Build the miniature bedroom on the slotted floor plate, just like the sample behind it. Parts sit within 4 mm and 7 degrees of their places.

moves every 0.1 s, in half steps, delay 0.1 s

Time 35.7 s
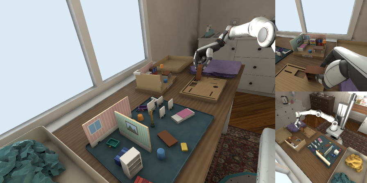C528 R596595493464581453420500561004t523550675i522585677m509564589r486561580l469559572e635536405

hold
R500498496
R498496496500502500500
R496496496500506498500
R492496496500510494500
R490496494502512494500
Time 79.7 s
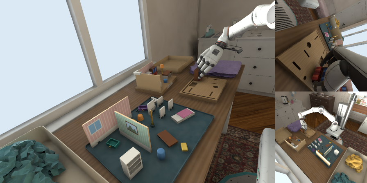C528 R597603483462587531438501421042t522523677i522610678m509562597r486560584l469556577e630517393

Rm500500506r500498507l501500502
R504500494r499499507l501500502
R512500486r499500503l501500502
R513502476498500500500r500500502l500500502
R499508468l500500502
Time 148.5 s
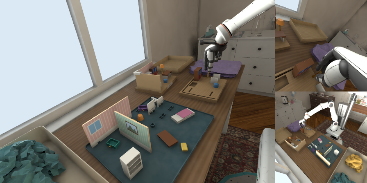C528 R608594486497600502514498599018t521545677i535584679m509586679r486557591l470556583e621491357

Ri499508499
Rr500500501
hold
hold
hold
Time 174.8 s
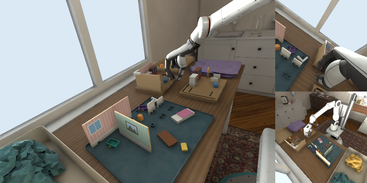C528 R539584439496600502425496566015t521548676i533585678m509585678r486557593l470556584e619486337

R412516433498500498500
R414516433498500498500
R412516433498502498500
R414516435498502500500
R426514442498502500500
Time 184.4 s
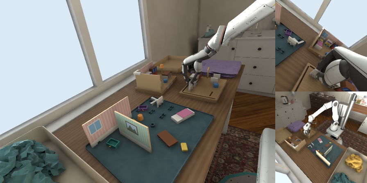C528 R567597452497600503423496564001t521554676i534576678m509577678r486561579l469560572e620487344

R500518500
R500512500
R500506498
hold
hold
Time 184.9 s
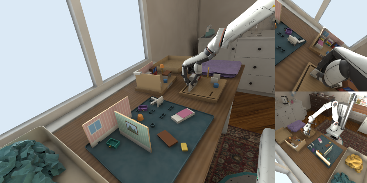C528 R567600452497600503423496564001t521554676i534576678m509577677r486561579l469560572e620488346

Rt501506499i499496499m500497499
Rt500501500i500499500m500500501
Rt500499500i500501500m500501500
Rt500499499i500502499m500502499
Rt500498499i500502499m500502499
Rt500497500i500503500m500503500
R502502500t500494500i500508500m500506500r500497504l501497503
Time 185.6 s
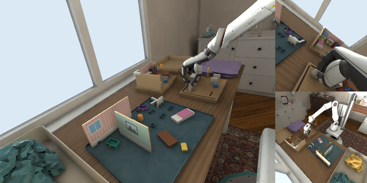C528 R567600452497600503423496564006t521552676i534578678m509579677r486561579l469560572e620488346

Rt500496500r500496505l500498504
Rt500498500i500505500m500504500r500498508l501497508
Rm500502501r500499506l500499505
hold
Rr500500503l501500502
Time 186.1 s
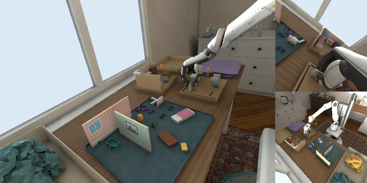C528 R567600452497600503423496564018t521547676i534586678m509586677r486558588l469556580e620488346

R500490498t500500501r500500503l501500502
R500472498r500500503l501500502
R484458491r500500503l500500503
R455456479
R429462466498500498500
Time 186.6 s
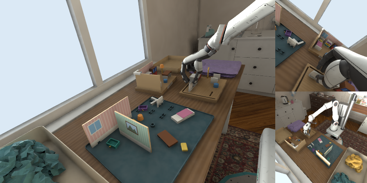C528 R566594451497600503423496564019t521546677i534586678m509586678r486557592l470556583e620487343

R415472457498502498500
R407482453498502498500
R405494453498502500500
R403504453498502500500
R407512453498502500500
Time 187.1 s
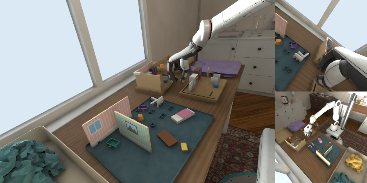C528 R543587440499600502424498565019t521547677i534586678m509586678r486557594l469556584e618486337

R411520455498502500500
R421528461498502502500
R437530468498502502500
R453528474
R472516485
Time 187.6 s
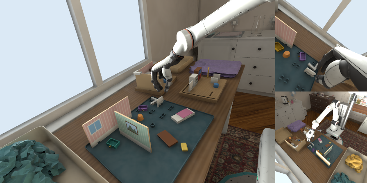C528 R521593428501600500425501566019t521547677i534586678m509586678r486557594l469556584e611487340

R490506492
hold
R502502500
hold
R502510500
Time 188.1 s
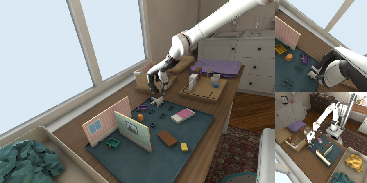C528 R517595426500600500425500567019t521547677i534586678m509586678r486557594l469556584e610488341

R502524498
R500536498
R500540500
R502534500500502502500
R502528500
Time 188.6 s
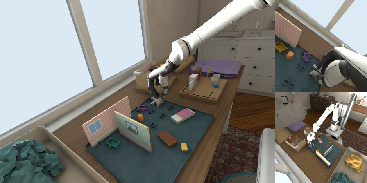C528 R516601426500600500425500567019t521547677i534586678m509586678r486557594l469556584e607489343

R502518500
hold
hold
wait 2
Rt500504500i500498500m500497500
Rt500506500i500496500m500495500
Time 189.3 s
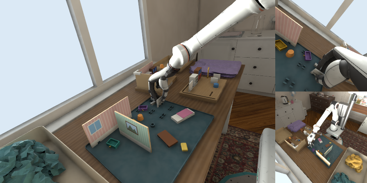C528 R516605426500600500426500567019t521547677i534586678m509586678r486557594l469556584e606489345

Rt500506500i500496500m500494500
Rt500506500i500495500m500494500
Rt500506500i500495500m500494500
Rt500506499i500495500m500494499
Rt500502499i500499500m500498499
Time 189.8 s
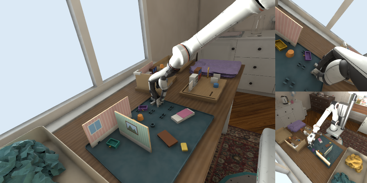C528 R516605426500600500426500567004t521554677i534580678m509579679r486557594l469556584e606489345

Rt501507497i499498499m500497498r500500499l501500499
Rt501512496i498496498m499495497r500500496l501500496
Rt501515496i498495498m499493497
Rr500500496l501501496
Rt502513496r500500496l501501496
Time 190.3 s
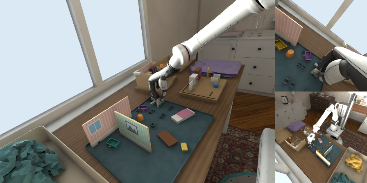C528 R516605426500600500426500567002t521556677i533579678m509578678r486557590l470556581e606489345

Ri499494498r500500496
Rr500501496l500501497
Rr499501496l500501497
R502498498
R502480498r499501496l500501497
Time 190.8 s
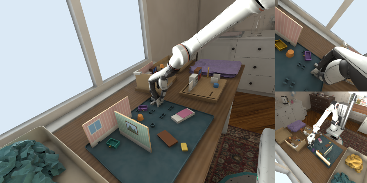C528 R516605426500600500426500567001t521556677i533579678m509578679r486558584l470558576e606489345

R504460500500502500500
R516456501500516498500
R530464501500530498500t501512496r500502499l500501499
R536468503500536498500
R540472503500540498500
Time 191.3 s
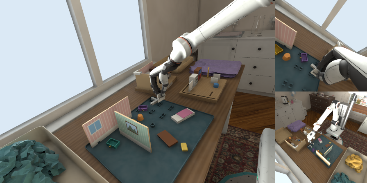C528 R520596426500600500434500575001t521556677i533579678m509578678r486559580l469559573e611487340

R542474503500546496500
R546472503502552496500
R546472505502554496500
R546476503500554496500
R546480503500556494500
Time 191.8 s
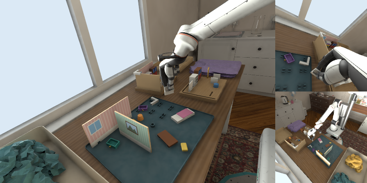C528 R531588428500600500474500596001t521556677i533579678m509578678r486560580l469560572e616486333

R548484506500558494500
R546490505500558494500
R546494505498558494500
R546496503498556494500
R548500504498558494500
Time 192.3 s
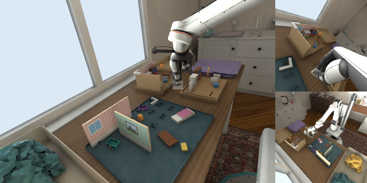C528 R544583430502600499527500596001t521556677i533579678m509578678r486560580l469560572e614486334

R546502503498556496500
R546504505496556496500
R546504505496558496500
R546506505498556496500
R546506503498556496500
